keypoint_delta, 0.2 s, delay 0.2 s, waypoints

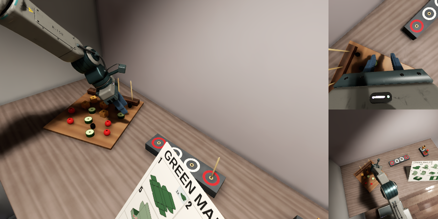R -126 448 585, 48 87 9, 19 0 -98, 43. Base. Camera 547, 5 61 79, 100 -8 0

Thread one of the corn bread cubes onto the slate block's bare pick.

R384501584475498526509498538 B500500500
